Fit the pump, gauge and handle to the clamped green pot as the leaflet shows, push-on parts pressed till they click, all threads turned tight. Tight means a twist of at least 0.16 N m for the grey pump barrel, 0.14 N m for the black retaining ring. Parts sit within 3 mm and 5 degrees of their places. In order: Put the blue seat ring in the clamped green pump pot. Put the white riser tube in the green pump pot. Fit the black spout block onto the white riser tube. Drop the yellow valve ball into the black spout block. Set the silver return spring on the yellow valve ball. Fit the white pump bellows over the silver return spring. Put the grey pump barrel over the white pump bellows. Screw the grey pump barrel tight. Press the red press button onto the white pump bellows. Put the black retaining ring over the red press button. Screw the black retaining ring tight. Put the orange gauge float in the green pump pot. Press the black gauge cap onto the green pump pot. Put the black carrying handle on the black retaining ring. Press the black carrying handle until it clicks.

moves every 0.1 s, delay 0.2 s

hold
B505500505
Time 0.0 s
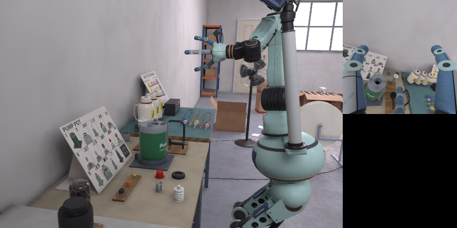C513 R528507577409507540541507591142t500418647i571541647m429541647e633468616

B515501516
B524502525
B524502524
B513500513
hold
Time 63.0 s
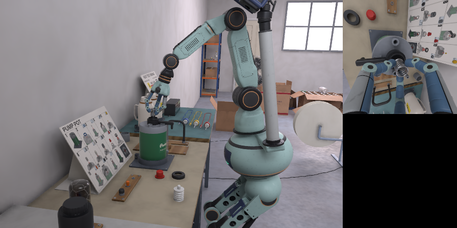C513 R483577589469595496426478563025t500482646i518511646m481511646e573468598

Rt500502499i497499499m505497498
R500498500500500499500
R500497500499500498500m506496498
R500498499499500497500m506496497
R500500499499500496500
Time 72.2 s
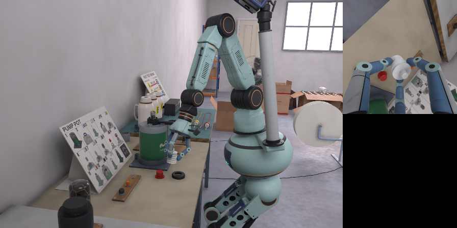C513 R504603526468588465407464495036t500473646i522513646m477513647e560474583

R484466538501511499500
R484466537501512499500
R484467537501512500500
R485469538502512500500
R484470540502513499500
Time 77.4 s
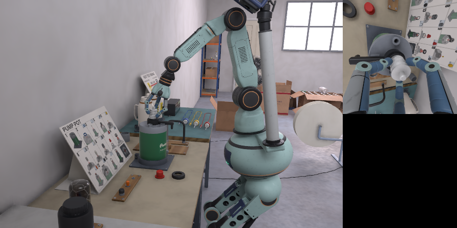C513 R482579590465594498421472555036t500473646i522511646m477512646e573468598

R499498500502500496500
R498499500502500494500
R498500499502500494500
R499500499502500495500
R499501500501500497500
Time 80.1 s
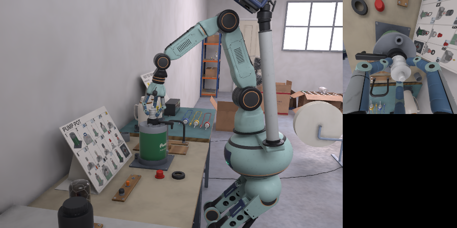C513 R481579590484599503417485554036t500474646i522512647m477512646e565471597

R500503500
R499503500
R499504500t500506498i497498498m507495497
R499504499i496498498m508495497
hold
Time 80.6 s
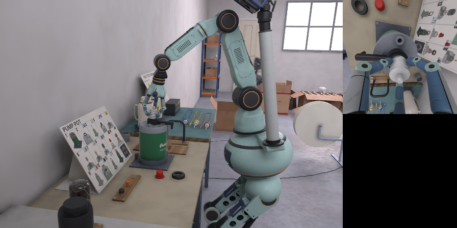C513 R482580590484599503417485554035t500473646i521511646m477512646e564471597

Ri498499499
R499500500
hold
hold
hold
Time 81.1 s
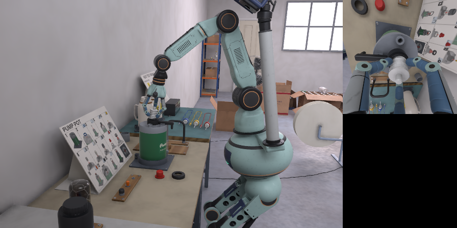C513 R482580590484599503417485554035t500473646i521511645m477512646e564471597

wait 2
R498500499
R498499499500500499500
R498498499501500497500
R498499499502500495500
R497500499502500493500
R497500499503500492500
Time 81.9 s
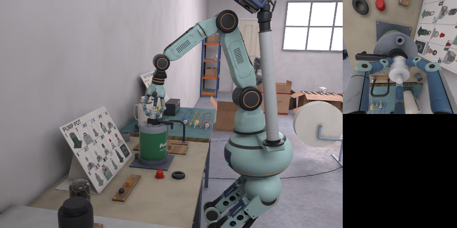C513 R482580590487599504417487554035t500474646i521512646m477512646e562472597

R497500499503500493500
R498501499501500495500
R499502499
R500504500
R499504500
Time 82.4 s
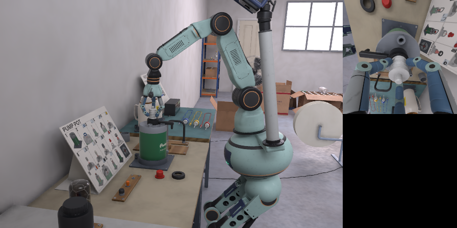C513 R481580589499600507416495553035t500474646i521511645m477512646e556474596

R499505499
R499505499
R499505499
R499505499
hold
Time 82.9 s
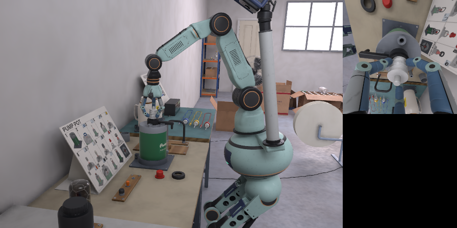C513 R481581589499600507415495553035t500473646i521512645m477511646e556474596

hold
hold
R498501499
R498500499501500499500
R498500499501500498500
R498500499502500496500
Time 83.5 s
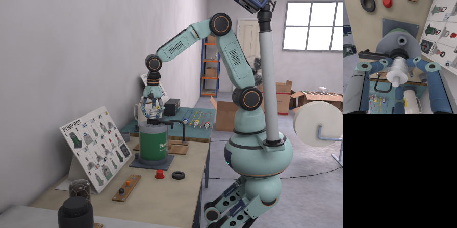C513 R481581590499600507415495553035t500473646i521512645m477511646e555475595

R498500499502500494500
R499501499502500494500
R499502500502500497500
hold
R500503500500500499500
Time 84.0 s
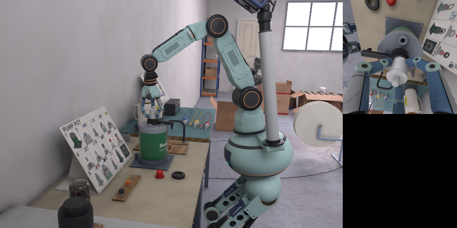C513 R481581589508599511415501553035t500473646i521512645m477511646e551477594

R499505500
R499505500
R499504500
R499505500
R499506500
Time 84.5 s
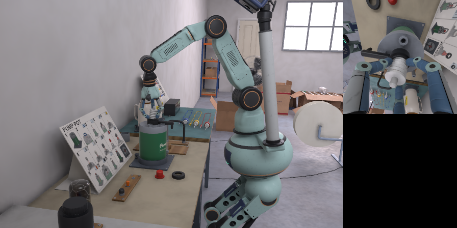C513 R481582589509599511415502553035t500473646i521512645m477511646e550477594

R499500500
hold
hold
hold
hold
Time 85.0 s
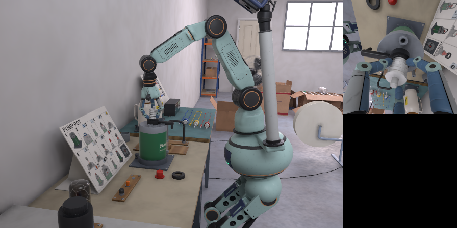C513 R481582590509599511415502553035t500473646i521512645m477511646e550477594

hold
R501500500
R502499500
R502499500
Rt500504499i498499500m505497498
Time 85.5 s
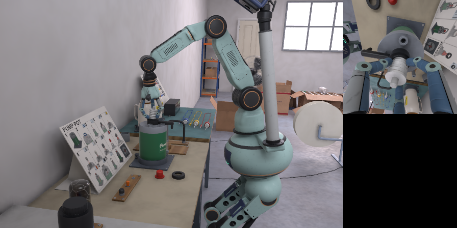C513 R481582590509599511415502553035t500474646i522512646m477512646e551477594

hold
hold
Rm505496498
R501500501
hold
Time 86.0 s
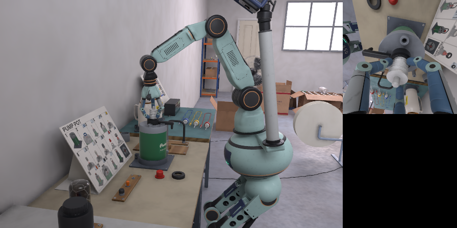C513 R482581590509599511415502553036t500474646i523512646m478513646e551477595

R502500501
hold
R501500501i495498498
Rt500504499i493497498
Rt500505498i492496497m505496498
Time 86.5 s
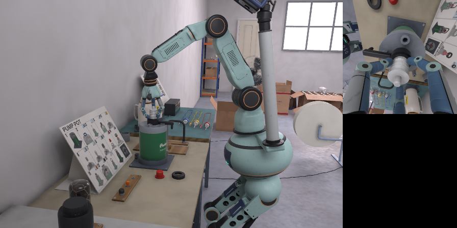C513 R482581590509599511415502553036t500474646i524513647m479512646e552477595

Ri491496497m506496498
hold
hold
hold
hold
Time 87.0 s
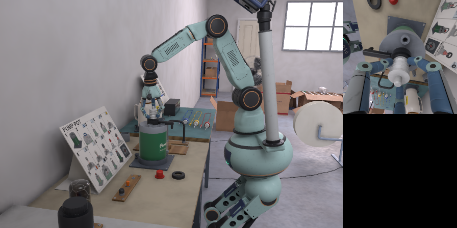C513 R482581590509599511415502553035t500475645i524513647m479512646e552477595

hold
hold
hold
hold
Rt500504499i490496496m505496498
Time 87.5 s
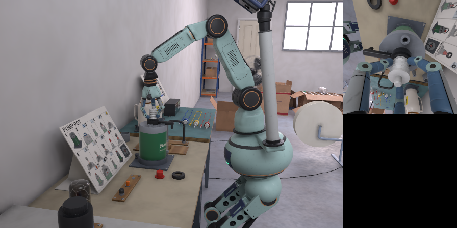C513 R482581590509599511415502553035t500475645i524513647m479512646e552477595

hold
hold
hold
Ri491497497
Rt500502499i496498498m502498499
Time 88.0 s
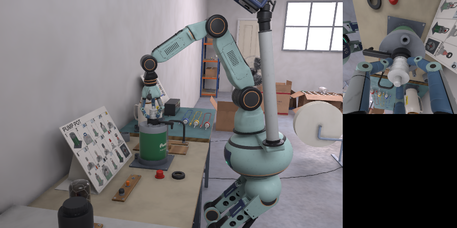C513 R482581590509599511415502553035t500475646i524513647m479512646e552477595

Rt500499500i501500500m499500500
Rt500497500i502501500m498501500
Rt500496500i504502500m496502500
Rt500494500i506504500m493504500
Ri504503500
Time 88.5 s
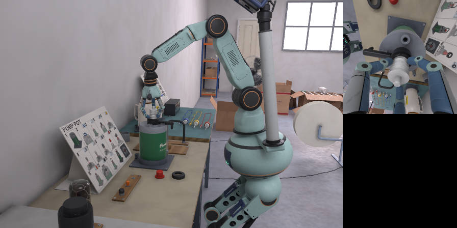C513 R482581590509599511415502553039t500472646i526514646m478513646e552477595

Rt500496501
hold
hold
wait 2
R500490500
R500479500
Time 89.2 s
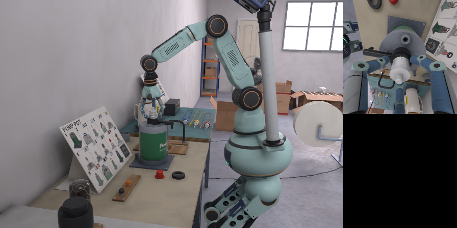C513 R482581590509599511415502553052t500466647i530517647m471517646e552477595

R500468500
R499462502500500501500t500494500i505503500m494503501
R495464509499499503500t500491500i508505500m491505501
R490470517497498506500
R487479522496497512500m496503500
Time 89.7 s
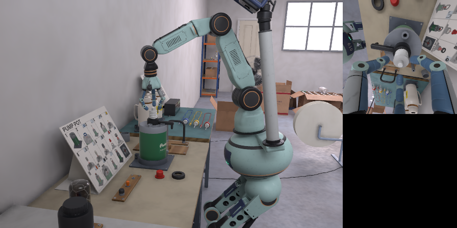C513 R482567591507599511415500553058t500463647i532518647m468518647e558473596

R487490524495496517500
R488498524496495519500
R488505523498495520500
R487512522500495520500
R487518522503494519500
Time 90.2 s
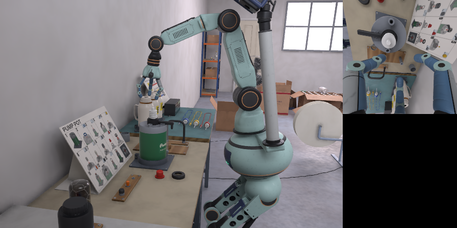C513 R475560603480598504414480547071t500457647i538522647m463522647e570469599

R484525526507493517500
R481530530509493514500
R479532532509492509500
R478533534510492504500
R478533534510492501500
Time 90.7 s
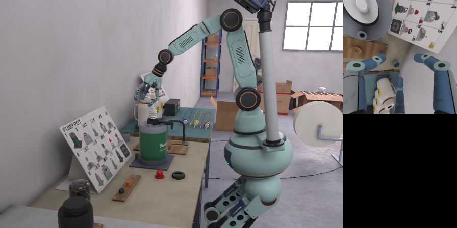C513 R466572618451587509419451533071t500457647i538522647m463522647e566470601

R477534535511492501500
R478533535511492500500
R478533534510492499500
R478533534509491496500
R477533534508491493500
